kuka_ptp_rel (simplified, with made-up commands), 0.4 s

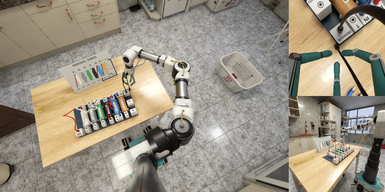R joints 75 39 -83 76 -89 85 -163, 560 -138 105, -15 17 -98, 95 31 -9, 26, tips 0 -19 200, 17 10 200, -17 10 199. Torso joints 383. Base. Camera 47 -32 1122, 32 -16 -93, -44 -90 0

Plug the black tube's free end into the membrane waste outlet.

PTP_REL {A1 -0.11, A2 -0.32, A3 0.01, A4 -0.32, A5 -0.01, A6 -0.16, A7 -0.61}
GRIP(26.1)
